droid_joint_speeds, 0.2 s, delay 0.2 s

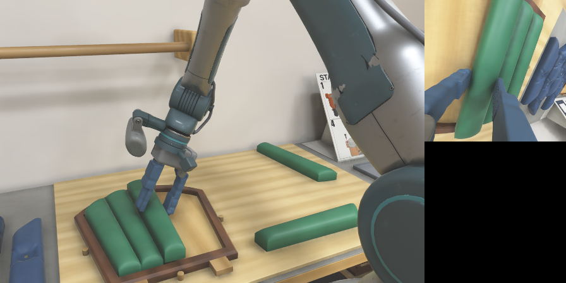R joints -23 37 108 45 41 -32, 478 313 64, -14 44 -89, -29 84 46, 48. Torso joints 129. Base. Camera -205 245 446, 94 -11 -34, -12 -99 0

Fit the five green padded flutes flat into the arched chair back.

[-0.01, 0.05, -0.01, 0.02, -0.02, -0.03, 0.56, 0.000, 0.000, 0.000, 0.00]
